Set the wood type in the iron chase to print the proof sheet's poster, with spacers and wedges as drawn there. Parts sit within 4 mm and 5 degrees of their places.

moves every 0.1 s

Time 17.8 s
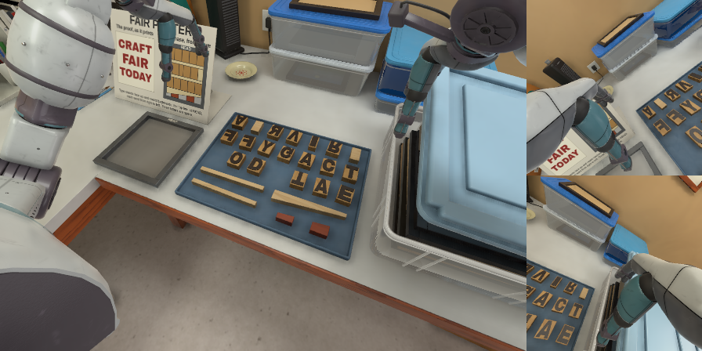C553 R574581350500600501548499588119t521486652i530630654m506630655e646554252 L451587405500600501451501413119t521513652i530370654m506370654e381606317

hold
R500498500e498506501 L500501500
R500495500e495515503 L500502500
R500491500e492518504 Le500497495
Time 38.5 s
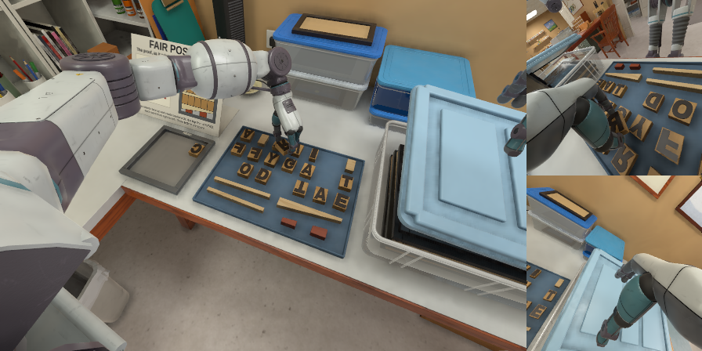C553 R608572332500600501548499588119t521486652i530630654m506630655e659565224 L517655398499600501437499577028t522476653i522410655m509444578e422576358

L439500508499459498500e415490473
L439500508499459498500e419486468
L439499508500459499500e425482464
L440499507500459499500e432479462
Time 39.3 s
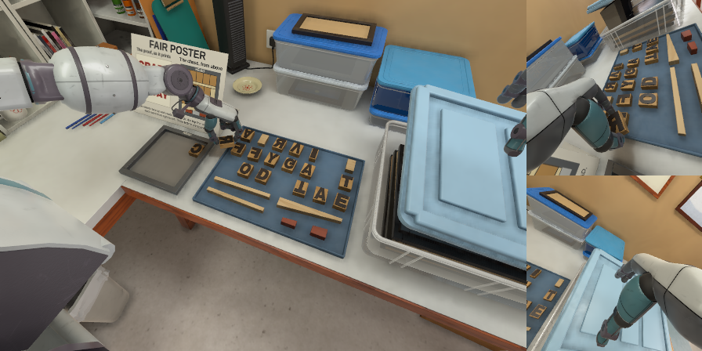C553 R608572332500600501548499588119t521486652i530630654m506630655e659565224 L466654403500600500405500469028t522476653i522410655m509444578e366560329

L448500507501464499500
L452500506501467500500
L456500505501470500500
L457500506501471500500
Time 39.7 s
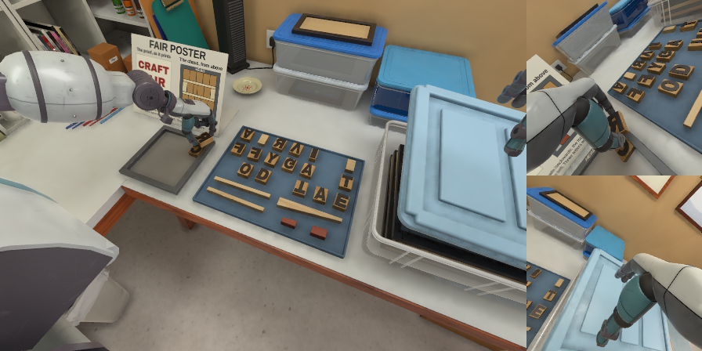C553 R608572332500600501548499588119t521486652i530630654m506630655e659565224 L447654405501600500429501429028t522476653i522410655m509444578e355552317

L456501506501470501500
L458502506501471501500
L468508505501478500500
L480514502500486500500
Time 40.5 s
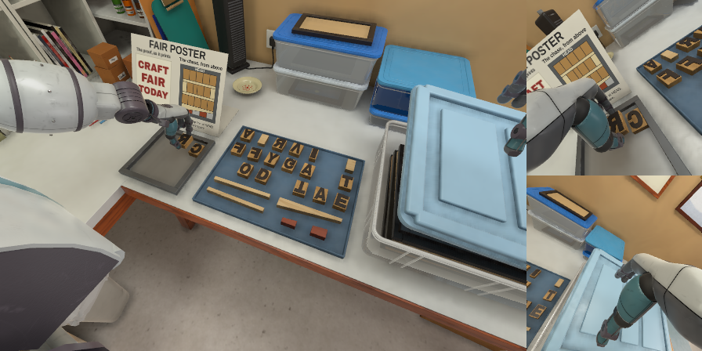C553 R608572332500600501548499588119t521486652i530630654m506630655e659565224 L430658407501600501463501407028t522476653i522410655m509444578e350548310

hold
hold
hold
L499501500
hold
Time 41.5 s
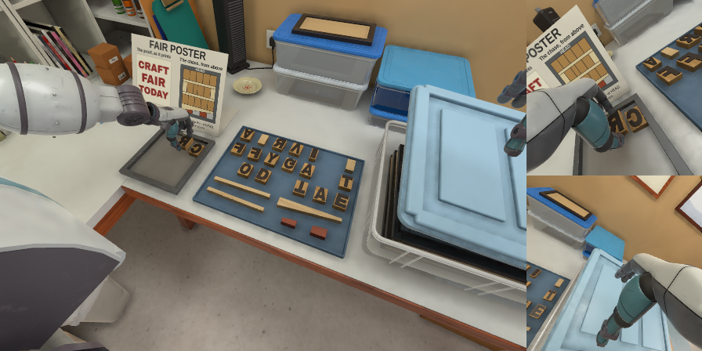C553 R608572332500600501548499588119t521486652i530630654m506630655e659565224 L430662408501600501463501407028t522476653i522410655m509444578e351549312

L502515501
L502511500
L502507499
L502503499
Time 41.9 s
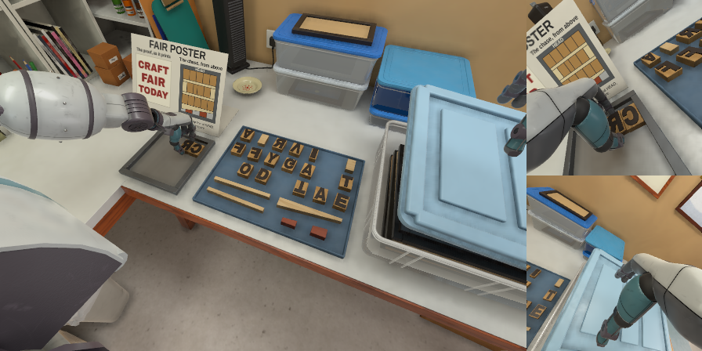C553 R608572332500600501548499588119t521486652i530630654m506630655e659565224 L431667408501600501463501407028t522476653i522410655m509444578e353552314

L501502499
L500501500
L500501500
hold
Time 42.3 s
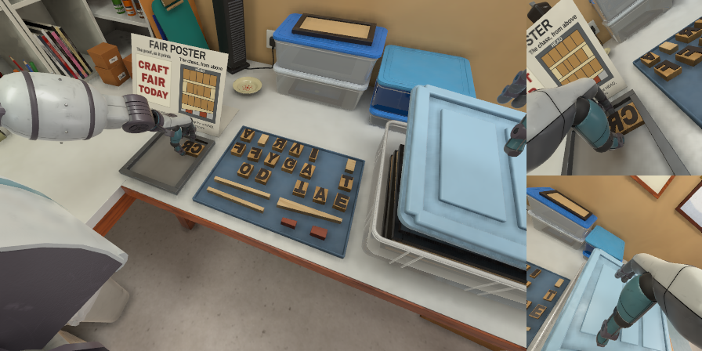C553 R608572332500600501548499588119t521486652i530630654m506630655e659565224 L431668408501600501463501407029t521477653i522410655m509444578e353552314

hold
Lt501494499i501506499
Lt500501500i500501500
Li500499500
hold
Lt500501500i500499500
Li500499500
Lt500505500i499495500m500500501
Li499494500m500501507
Lt500503500i500496500m500502509
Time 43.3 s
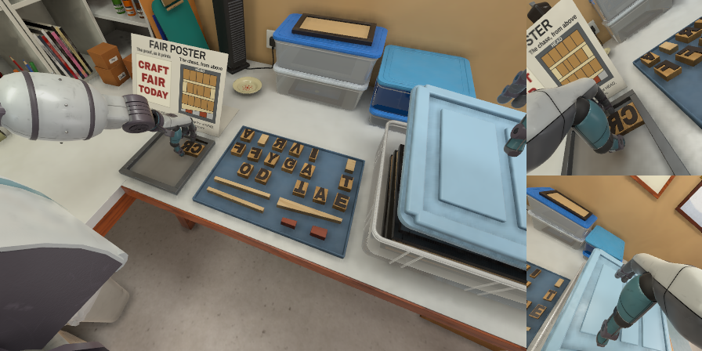C553 R608572332500600501548499588119t521486652i530630654m506630655e659565224 L431668408501600501463501407036t521481653i521404655m509445580e353552314

Lm500502509
L500494500t500499500m500500507
L500483500m500499505
L506473497m500499504
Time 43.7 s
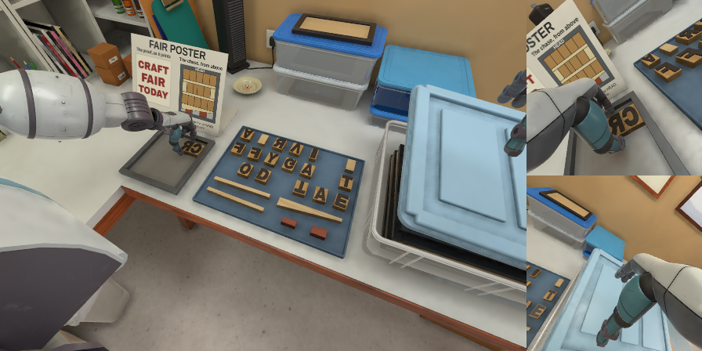C553 R608572332500600501548499588119t521486652i530630654m506630655e659565224 L431666408501600501463501407037t521482653i522403655m509446590e352551313

L517470492
L531477485
L546489479
L554498476500499500500
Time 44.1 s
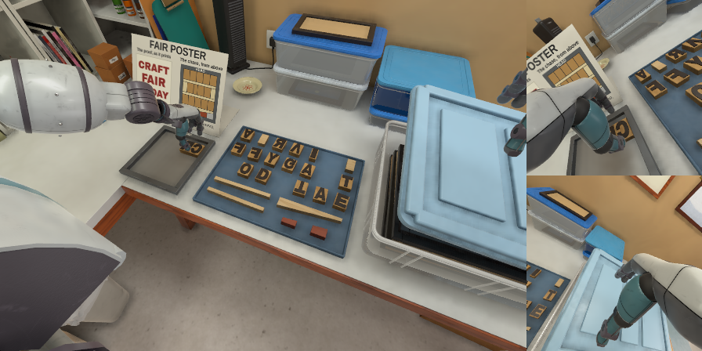C553 R608572332500600501548499588119t521486652i530630654m506630655e659565224 L443655402502600501463502407037t521481653i522403655m509446593e352550313

L556500475
L556499475500499501500e519516523
L556500474e523516526
L556498475
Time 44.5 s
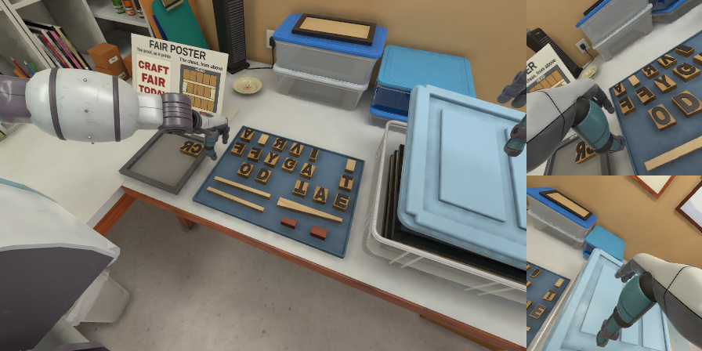C553 R608572332500600501548499588119t521486652i530630654m506630655e659565224 L464655393501600501464502407037t521481653i522403655m509446593e360557322

L556500473500499500500
L556501474
L556500475e535524528
L556499474500500500500e539523528
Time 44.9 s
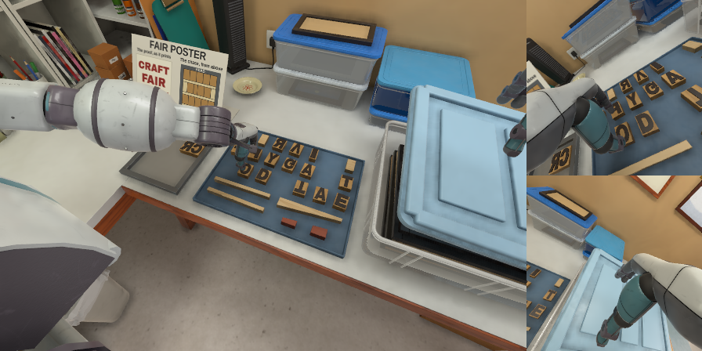C553 R608572332500600501548499588119t521486652i530630654m506630655e659565224 L492655381501600502466502406037t521481653i522403655m509446593e373567334

L555499474500499500500e543524527
L556498474e547525526
L556500474e551526524
L556499475501499501500e554526522
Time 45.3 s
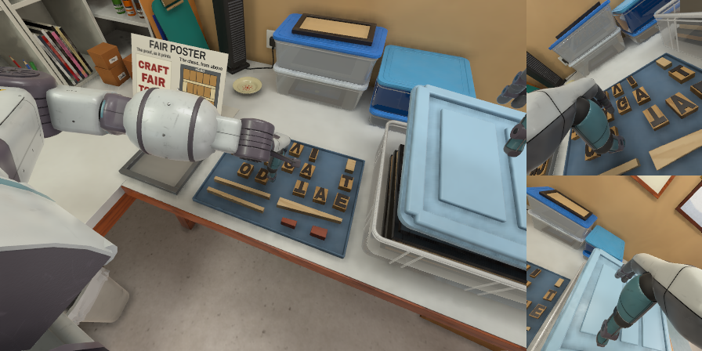C553 R608572332500600501548499588119t521486652i530630654m506630655e659565224 L516654370501600501467502406037t521481653i522403655m509446593e392578345

L555499475e557524520
L555501474e558523517
L554501474500500500500e558522513
L545504479500499500500e550519508
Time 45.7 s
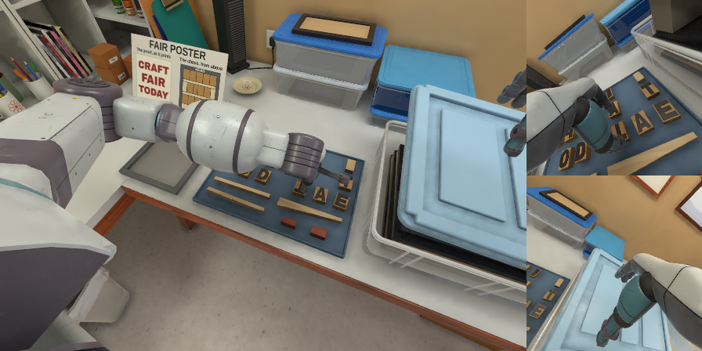C553 R608572332500600501548499588119t521486652i530630654m506630655e659565224 L539654360501600502468502405037t521481653i522403655m509446593e417588353

L530511486e534516503
L515512492
L505507497
hold
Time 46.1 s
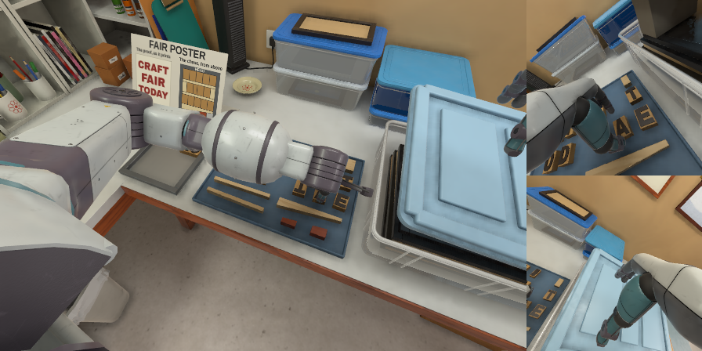C553 R608572332500600501548499588119t521486652i530630654m506630655e659565224 L548658356500600502468502405037t521481653i522403655m509446593e427592354

hold
L500500500
hold
hold
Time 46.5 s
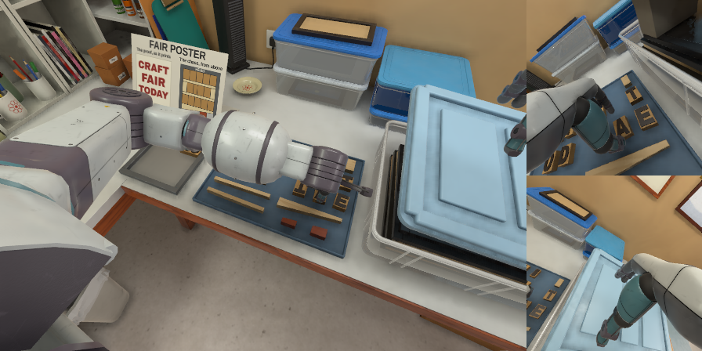C553 R608572332500600501548499588119t521486652i530630654m506630655e659565224 L548658356501600502468502405037t521481653i522403655m509446593e427593354

L501499500
hold
hold
hold
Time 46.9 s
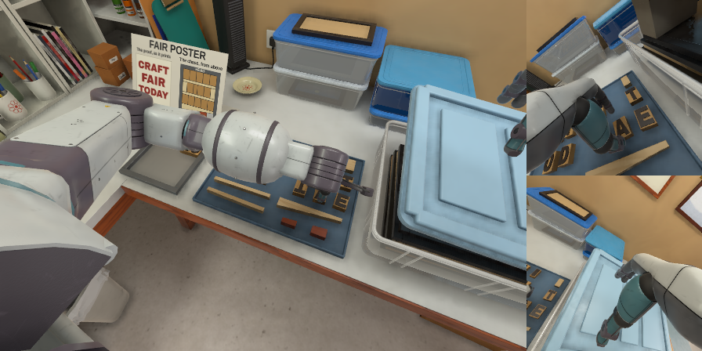C553 R608572332500600501548499588119t521486652i530630654m506630655e659565224 L548658356501600502468502405037t521481653i522403655m509446593e427593354

L500507502
L500514503
L500517502
L500516501
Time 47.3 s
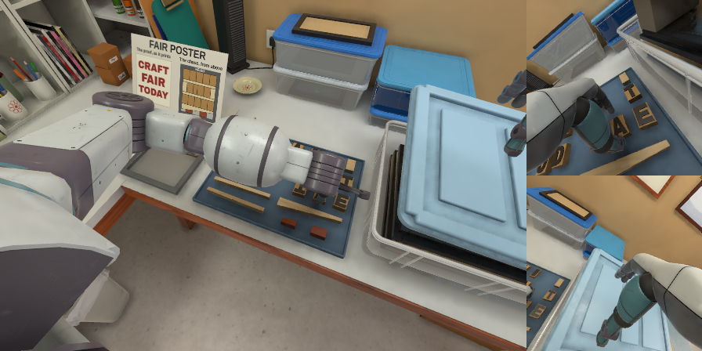C553 R608572332500600501548499588119t521486652i530630654m506630655e659565224 L548662357500600502468502405037t521481653i522403655m509446593e427595353

L500515500e500504498
L500513500e500502498
L500507500501500499500e499502499
hold
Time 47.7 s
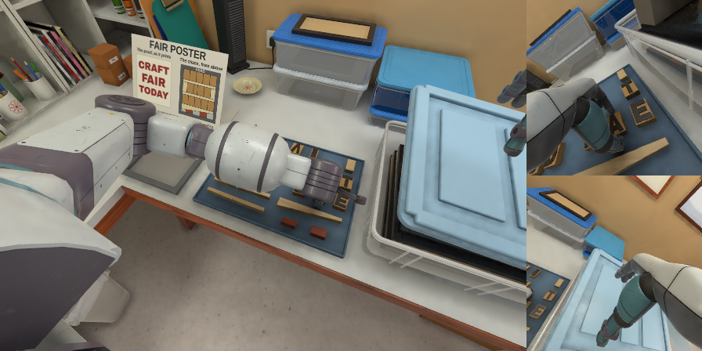C553 R608572332500600501548499588119t521486652i530630654m506630655e659565224 L548668357501600503468503405037t521481653i522403655m509446593e427596352

hold
hold
Lt500498500i500502500
Lt500495500i500505500
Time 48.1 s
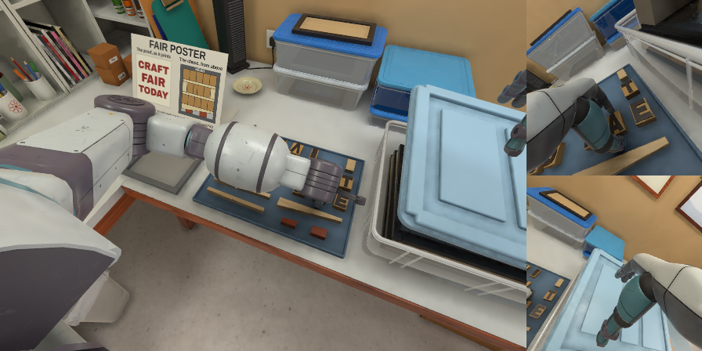C553 R608572332500600501548499588119t521486652i530630654m506630655e659565224 L548668357501600503468503405036t521481653i522404655m509446593e427596352

hold
Lt500496500i500505500
Lt500496500i500505500
Lt500501500i500501500
Lt501496499i501505499m500500499
Lt501492498i501509498m500501496
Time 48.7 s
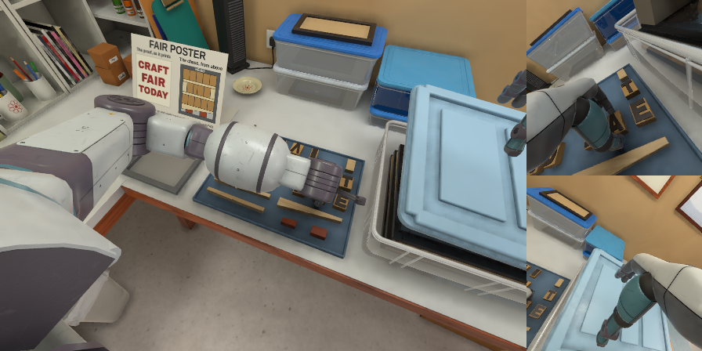C553 R608572332500600501548499588119t521486652i530630654m506630655e659565224 L548668357501600503468503405030t521477653i522408655m509446593e427596352

L500498500t501488498i501512498
L500488500i501510498m500500496
L498477501t501488499i502511499m500500496
L489471505m500500496
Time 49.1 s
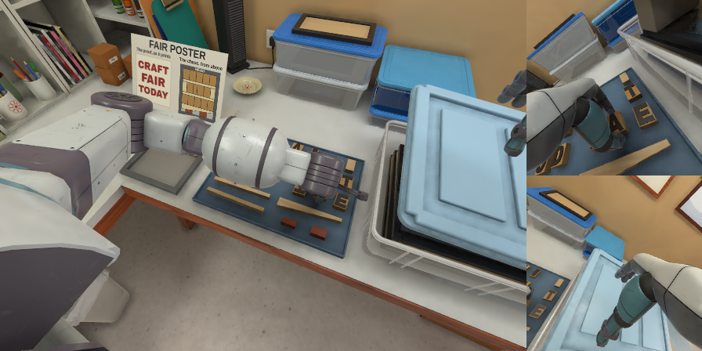C553 R608572332500600501548499588119t521486652i530630654m506630655e659565224 L547661357501600503468503405028t522476653i522410655m509446587e426595352

L477472511i501511498m500500496e474478503
L461483517500501500500m500500496e458476498
L450494523e446477491
L444500525m500500496e442478485
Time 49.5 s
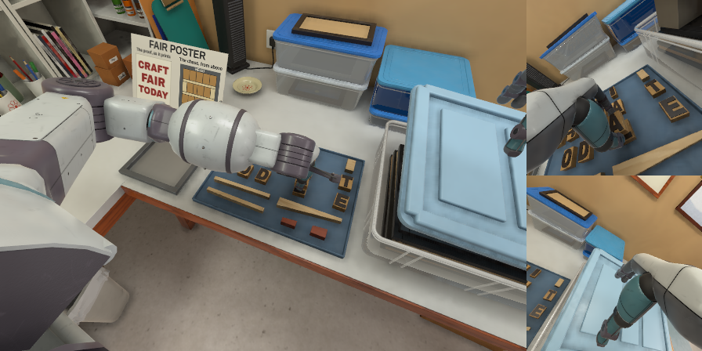C553 R608572332500600501548499588119t521486652i530630654m506630655e659565224 L530655364501600503468504405028t522476653i522410654m509446582e410586351

L444499526e443475482
L444499525499501500500e447474480
L445500524m500498498e448475478
L445499525500501500500e452475476
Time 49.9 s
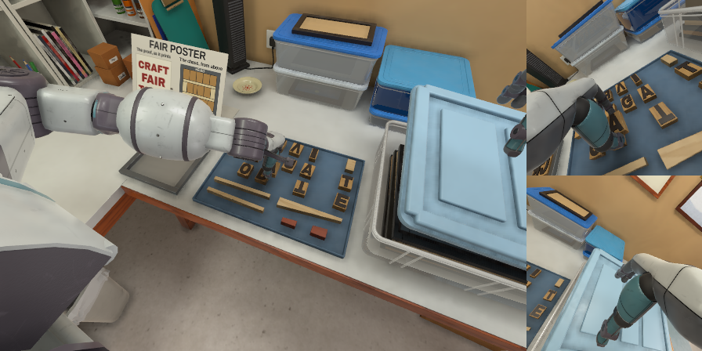C553 R608572332500600501548499588119t521486652i530630654m506630655e659565224 L506655375501600503466503406028t522476653i522410654m509445579e386575342

L445499525e455474474
L444499526e459474473
L444499525e462474472
L444500524500501500500
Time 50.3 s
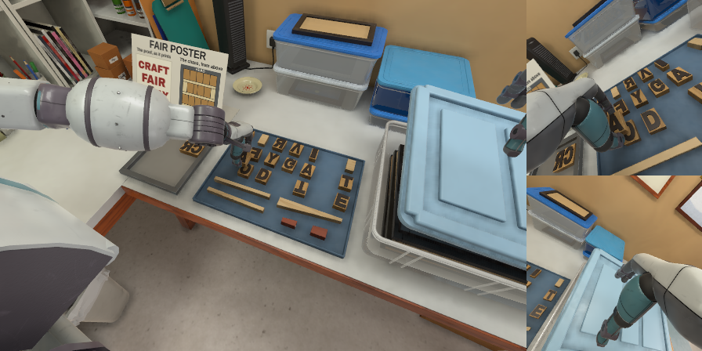C553 R608572332500600501548499588119t521486652i530630654m506630655e659565224 L485655384501600503466503406029t522476653i522410654m509444578e369564331

L445499525
L445500525
L445498526
L444499525500501500500
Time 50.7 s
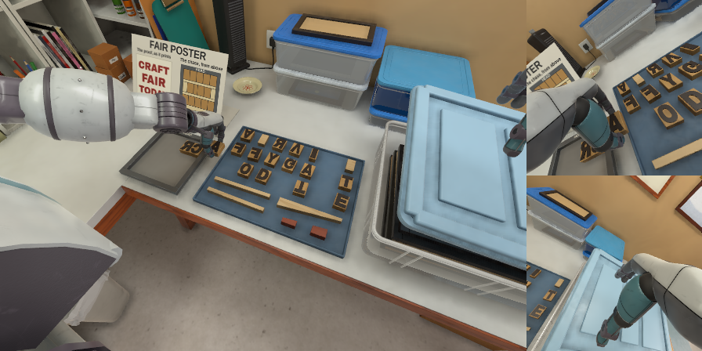C553 R608572332500600501548499588119t521486652i530630654m506630655e659565224 L461655395501600503465503406029t522476653i522410654m509444578e357555319

L444500524
L445499525
L445499525
L446501524
